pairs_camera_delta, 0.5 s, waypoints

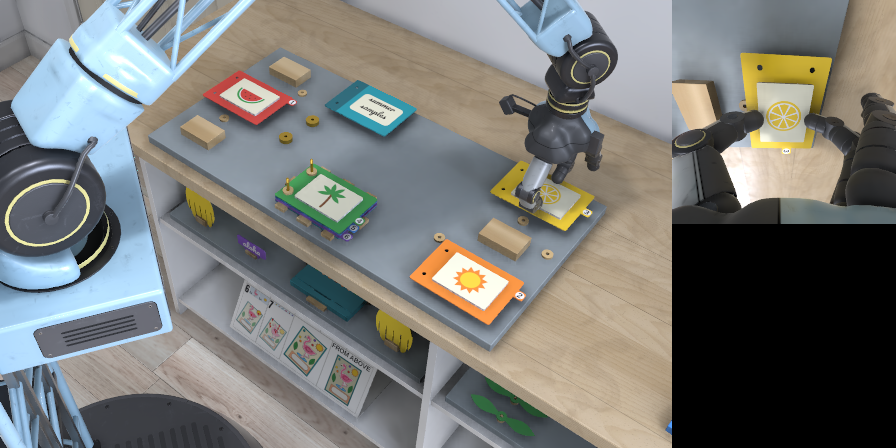R 344 -55 1326, 3 67 74, 64 -58 51, 52, tips 0 -38 163, 30 106 171, 0 37 167, -30 105 171. Camera 973, 0 -69 -72

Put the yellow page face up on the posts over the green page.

position x=-21 y=-24 z=-26 rotation rx=+0.1 ry=+0.0 rz=+0.0 grip=-15 thumb thumb_x=+0 thumb_y=+7 thumb_z=-2 index index_x=+0 index_y=-10 index_z=+5 middle middle_x=+0 middle_y=-13 middle_z=-5 ring ring_x=+0 ring_y=-8 ring_z=+4
